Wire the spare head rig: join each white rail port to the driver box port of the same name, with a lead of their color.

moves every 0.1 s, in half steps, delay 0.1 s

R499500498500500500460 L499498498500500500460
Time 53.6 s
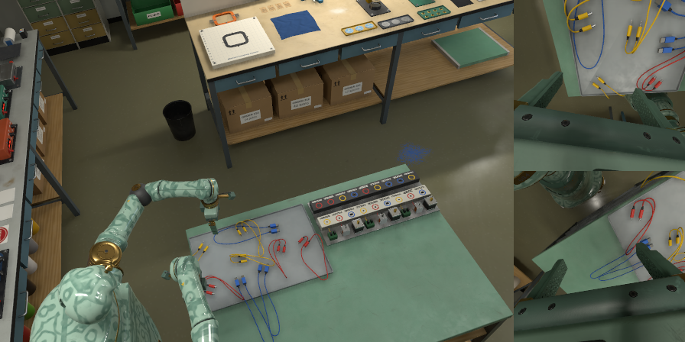C551 R415852395500600501501499600110e435799325 L423865482500600500499500400110e353827492

R503500489502502499460 L493494504500500500460
R509502475504508500460 L482488509500500500460
R515506456510516501466 L467480518500500500460
R522510436514524501500 L454470525
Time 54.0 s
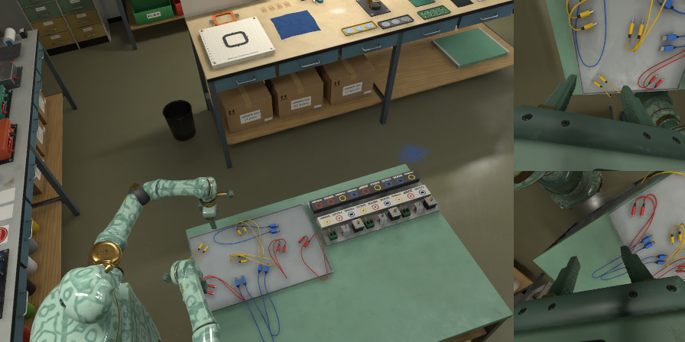C551 R417853392500600503505497600051e437799322 L421864484500600500499500400056e352826492

R529512419520534503500 L443462533
R534514407526544506500 L433456541
R535516401533552510500 L432458539
R537516400534556513500e480578329 L441462534
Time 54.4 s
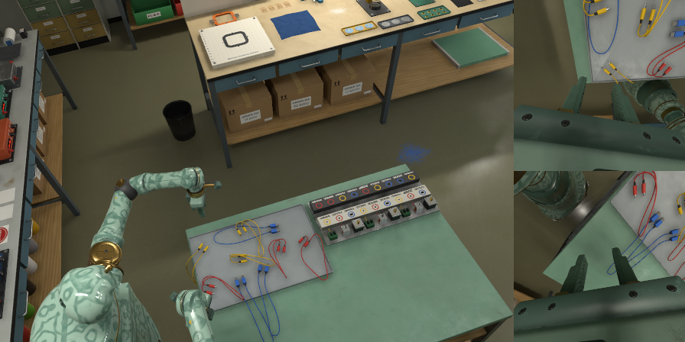C551 R423856374500598520531481593040e442807299 L408856491501600500499500400041e340820494

R537514400535558518500e456582326 L453470527
R537514400537558523500 L467480520
R539514399538558527500 L480488513
R539512399538556532500
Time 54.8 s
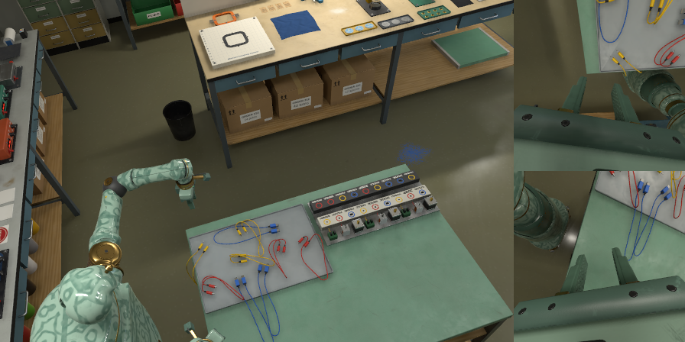C551 R431859353500589546569467564040e433823263 L400850496501600500499500400041e330815494

R537512400537552535500
R538512402536548537500
R538512402534544538500
R539512399533540539500
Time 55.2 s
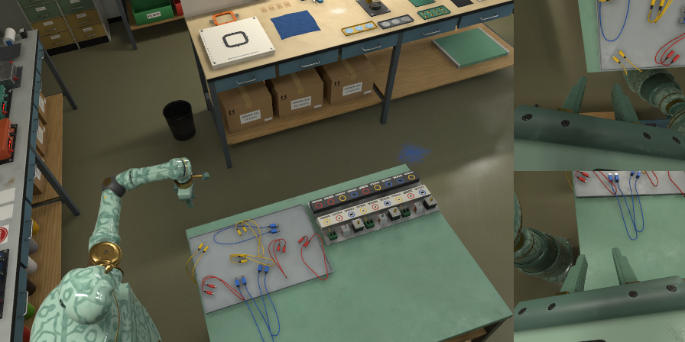C551 R439861332500574567594476526040e408828234 L399850496500600499499499400041e329815494

R537510405529532532500
R532508417523524526500
R525506437515516519500
R517504455510510515500
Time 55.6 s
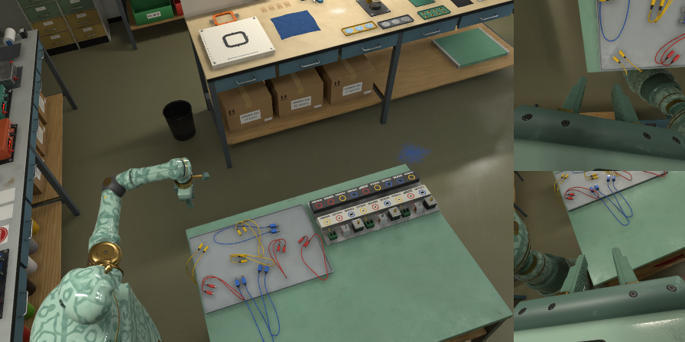C551 R446864313501560580600495502040e391820225 L399850496500600500499500400041e330815494

R509502475507504508500
R503502489
hold
hold
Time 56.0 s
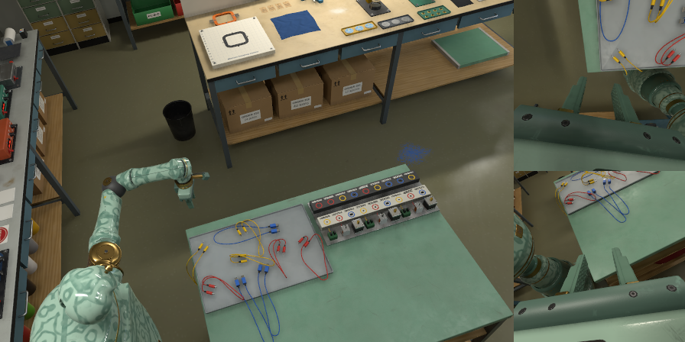C551 R448864308501557582600500499040e389819224 L399850496500600500499500400041e330815494

hold
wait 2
B500502499
B499505498
B498509497
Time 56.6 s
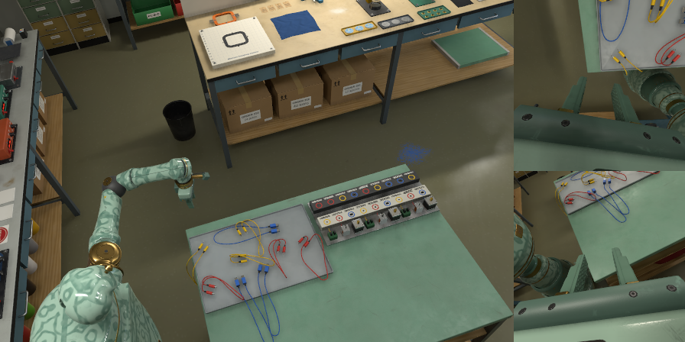C551 R448864309501557582600500499040e389819224 L399850497500600500499500400041e330815494

B497513497
B496517495
B495520494
B495523493
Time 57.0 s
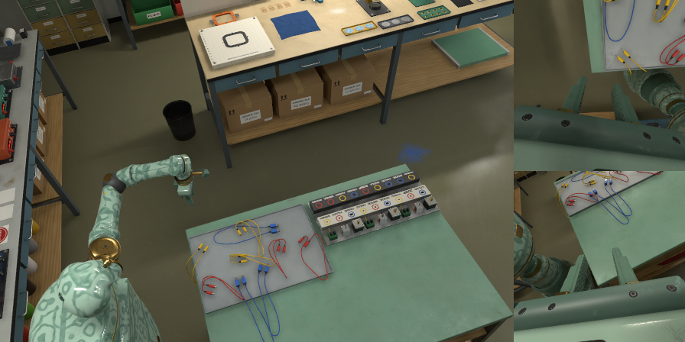C551 R445864313502557582600500498040e385819228 L398850501500600500498500400041e329815499

B494526492
B493530491
B493533490
B492536489
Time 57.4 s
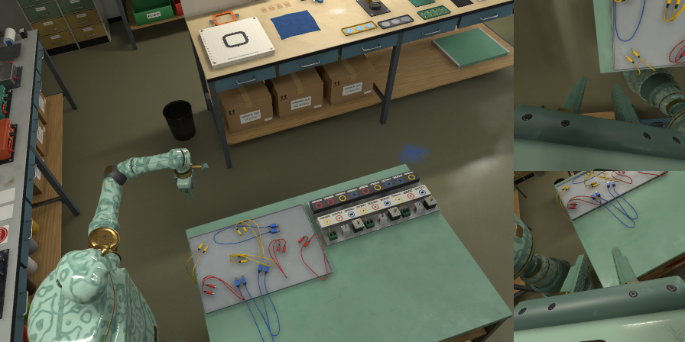C551 R439864321504557582600500495040e378819237 L397850510500600500496500400041e327815509

B492538488
B491541487
B491543487
B490545486
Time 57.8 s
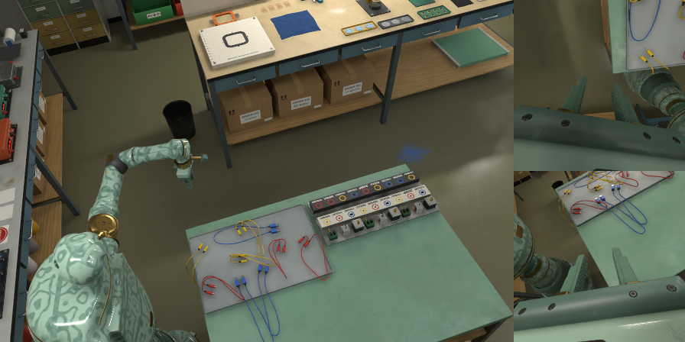C551 R431864332507557582600500492040e367819251 L396850523500600500492500400041e326815524

B490547486
B489549485
B489551485
B489552484
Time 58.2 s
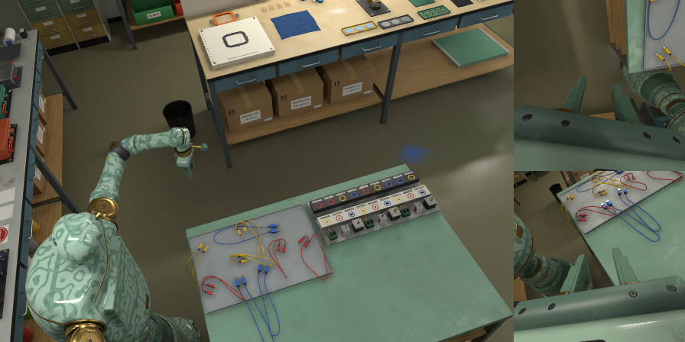C551 R421864347510557582599500488040e355819268 L394850539500600500488500401041e325815543

B489552484
B488553484
B488553484
B489553484
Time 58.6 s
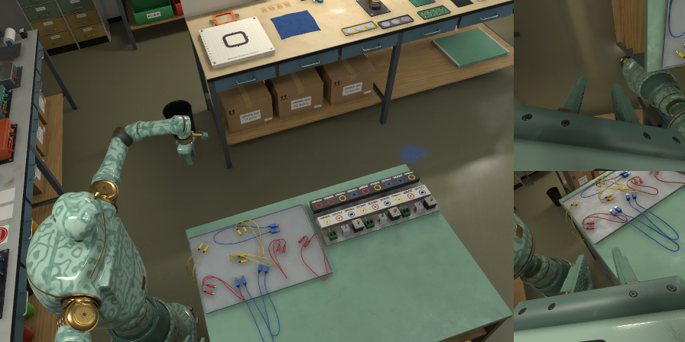C551 R412864364514557581599500483040e341819288 L393850557500600500483500401041e324815564

B489554483
B489553484
B488553484
B489552484
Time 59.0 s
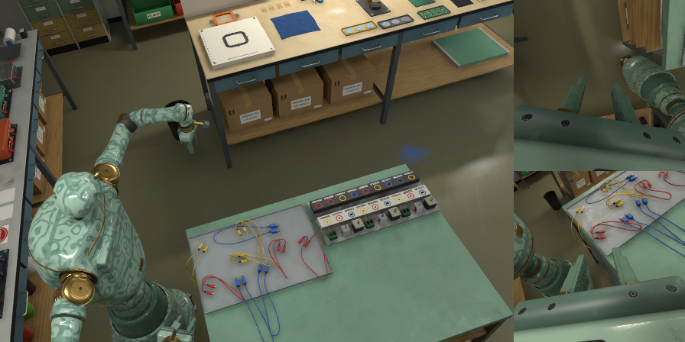C551 R403864381518557580598500478040e329819308 L394850575500600500479500402041e325815585

B489550484
B489549485
B490547486
B490545486
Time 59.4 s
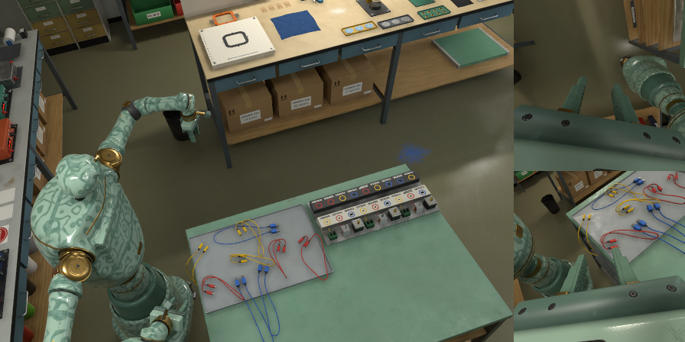C551 R395864398521557579597500474040e318819328 L395850592500600500474500403041e326815605

B491544487
L499498498 B491542487
B492539488
B492536489
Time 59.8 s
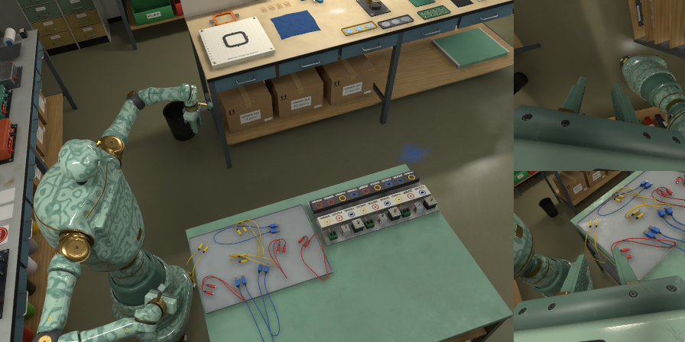C551 R389864412524557578596500470040e309819346 L396850607500600499470500404041e329815622

B492533490
B493530491
B494526492
B495523493
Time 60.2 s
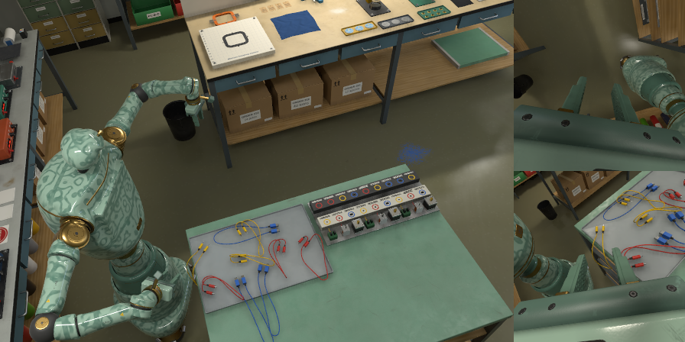C551 R385864424527557578595500468040e303819360 L397850617500600499468500405041e330815636

B496520494
B496517495
B497514496
B498510497
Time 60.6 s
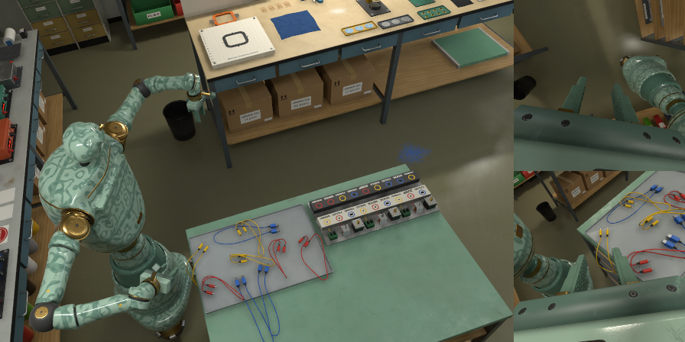C551 R382864430528557577594500466040e299819369 L398850624500600499466500406041e332815644

B499506498
B500503499
B502507498
B505518494
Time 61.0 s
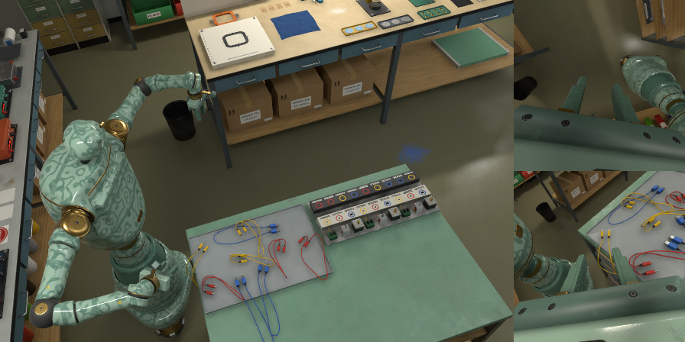C551 R382864432528557577594500466040e298819372 L399850625500600500466500406041e333815647

B509532490
B513543487
B516552485
B517557483
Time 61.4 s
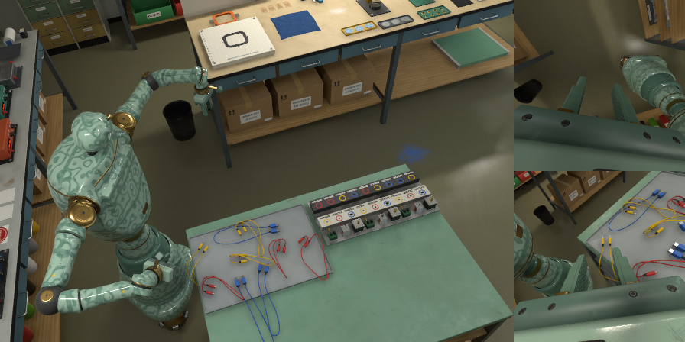C551 R385864443531557576593500463040e299819383 L408850636500600500463500407041e341815657

B518559482
B518558482
B517555483
B515548486
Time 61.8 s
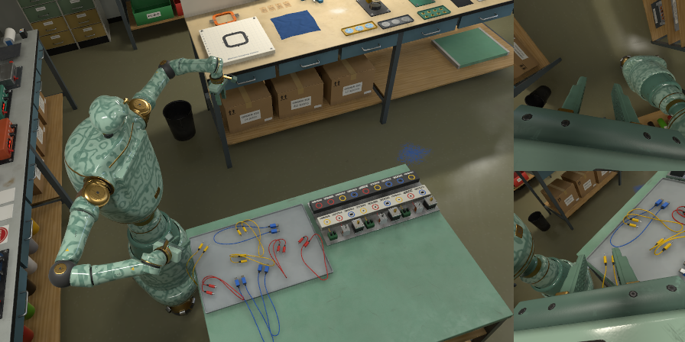C551 R392864462534557574591500458040e303819406 L425850653500600499458500409041e359815677

B512539488
B508528492
B504515495
hold
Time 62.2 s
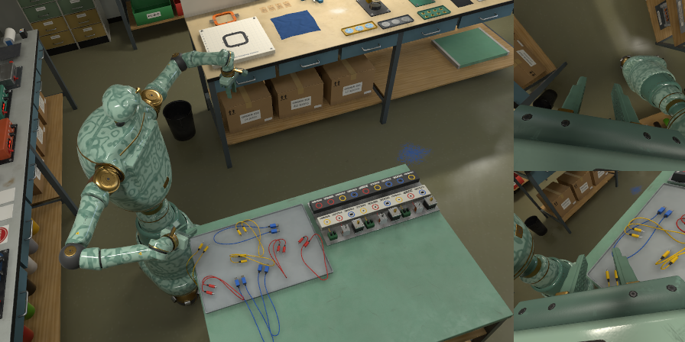C551 R397864473537557573589500455040e307819422 L436850664500600499455499411041e372815691

hold
hold
hold
hold
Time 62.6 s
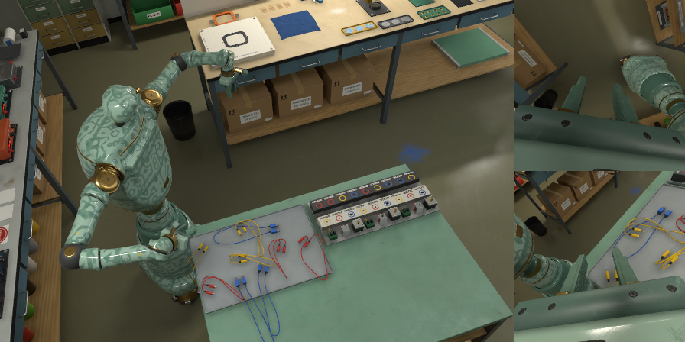C551 R397864472537557573589500455040e307819423 L436850663500600500455500411041e372815692

hold
hold
hold
hold
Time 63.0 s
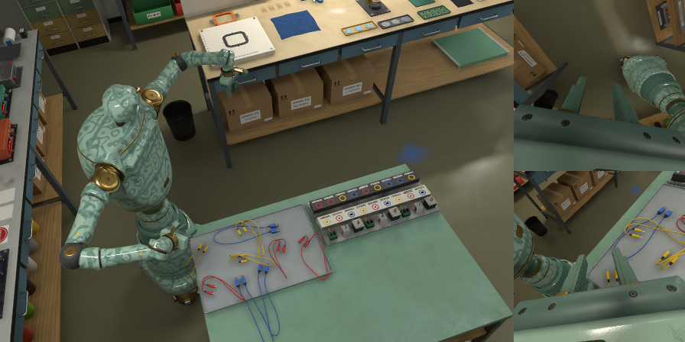C551 R397864473537557573589500455040e307819423 L436850663500600500455500411041e372815692

R499500503
R499508507498500501500
R499520512496500502500
R499540512495500503500
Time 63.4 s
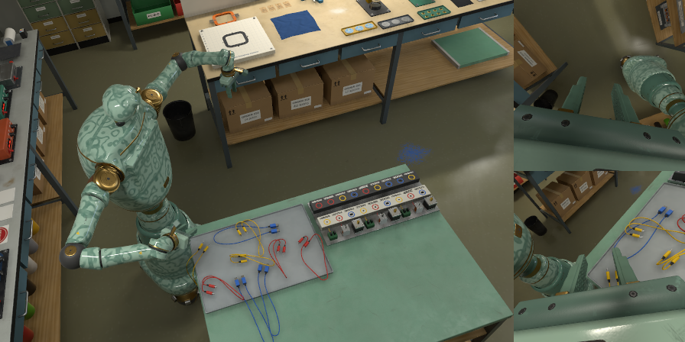C551 R397866474537558573589500455040e307819423 L436850663500600500455500411041e372815692

R499560507491500505500
R499580503488502507500
R498588501483502507500
R499582498485502506500
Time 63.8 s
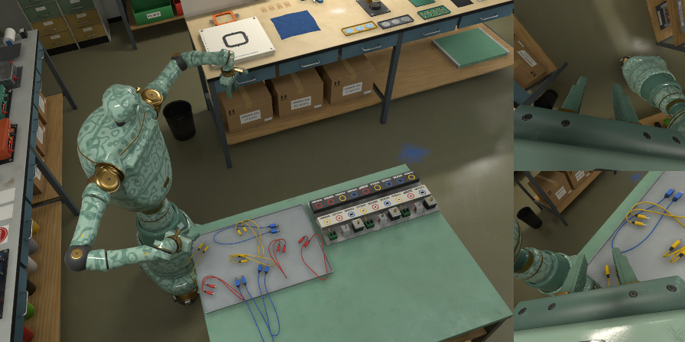C551 R397879475535564568589500455040e310823423 L436850663500600500455500411041e372815692

R499570498489500506500
R499552498493500504500
R497534499495500503500
R498516501
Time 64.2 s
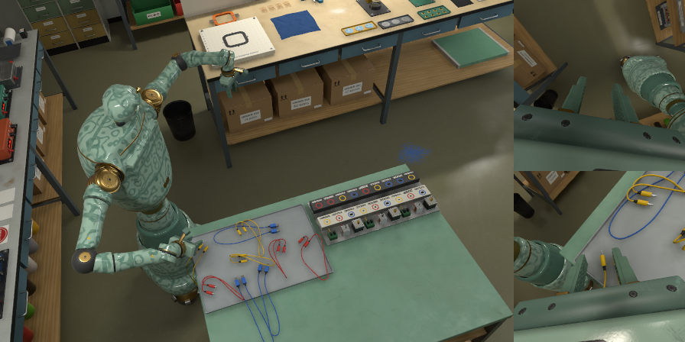C551 R397893475532570564589500455040e314829423 L436850663500600500455500411041e372815692

hold
R500500500
hold
R500502500500500500479
R502514504
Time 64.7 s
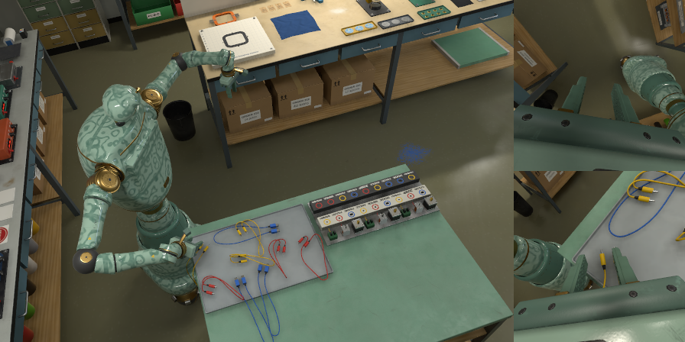C551 R397894475532571563589500455040e314830424 L436850663500600500455500411041e372815692

R502530508500502500500
R504546512
R503556514
R503552510499502498500
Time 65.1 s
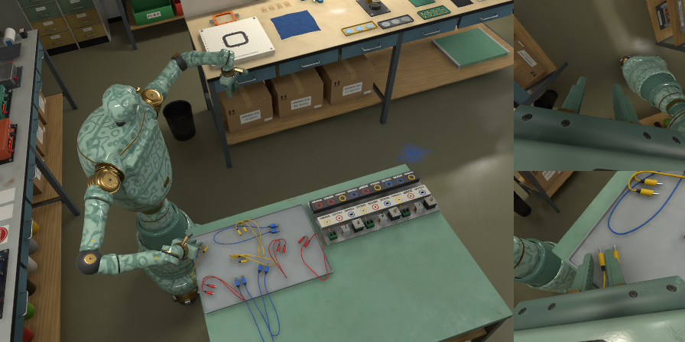C551 R398902477533571563589500454019e316833424 L436850663500600500455500411041e372815692

R500546504
R500534500
R498526501
R500514500
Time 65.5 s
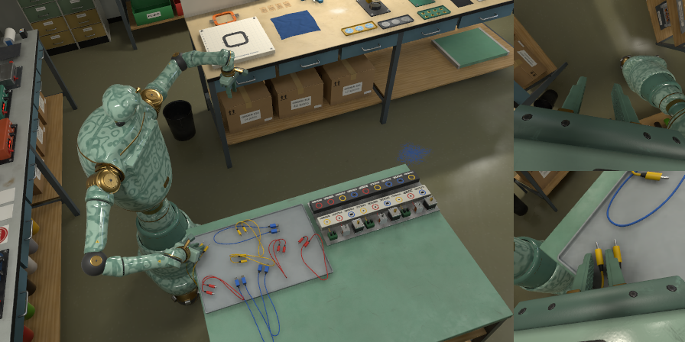C551 R398911477534571562588499453019e318838426 L436850663500600500455500411041e372815692

hold
hold
hold
R497502499499500503481
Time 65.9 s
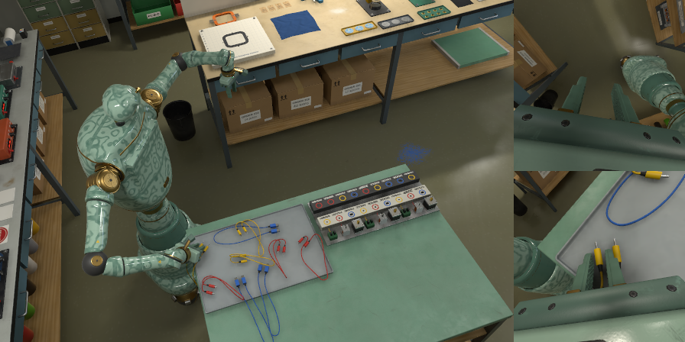C551 R398911478534570563588499453019e318839426 L436850663500600499455500411041e372815692

R497500499
hold
hold
hold
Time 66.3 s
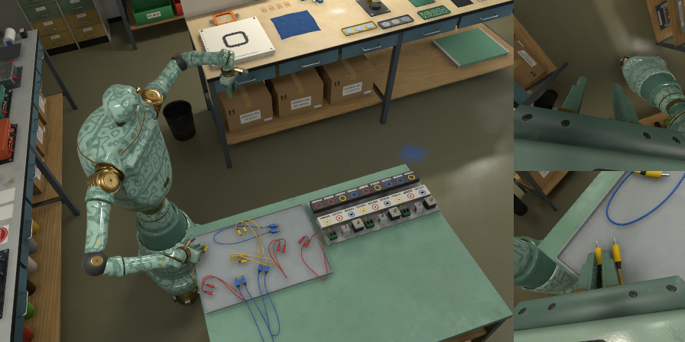C551 R398911477533571562588500453009e318839426 L436850663500600500455500411041e372815692

hold
hold
hold
hold
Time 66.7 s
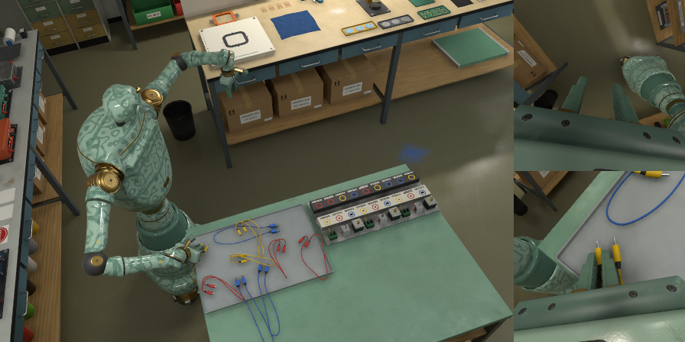C551 R398911477533571562588500453009e318839426 L436850663500600500455500411041e372815692

R500490500
R500480500
R502468499
R504460498
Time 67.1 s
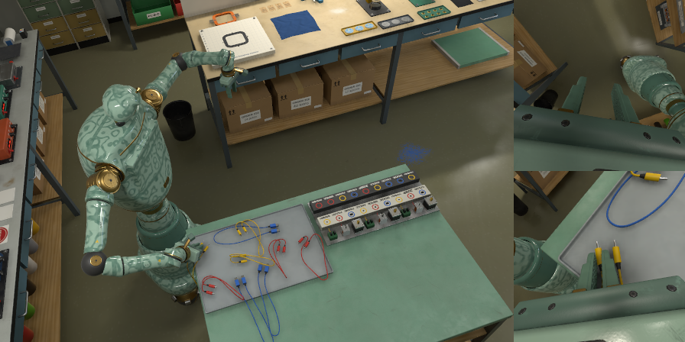C551 R398909477533571562588500453009e318838425 L436850663500600500455500411041e372815692

R508448498499498498500
R513440495494498497500
R517432493486496494500
R518426488476494490500
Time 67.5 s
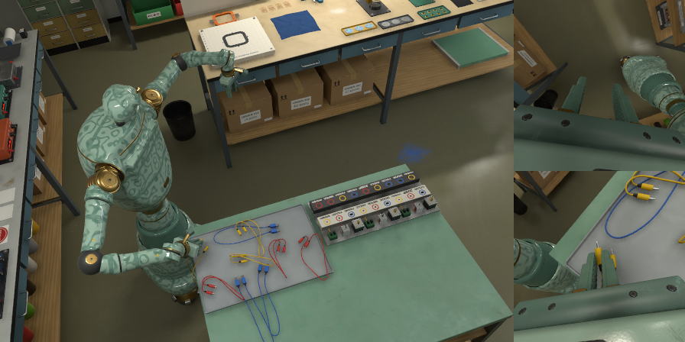C551 R400897477534572560589497454009e317833424 L436850663500600500455500411041e372815692

R520418487464490483500
R523408483453486480500
R526398481447484481500
R530386479443482483500
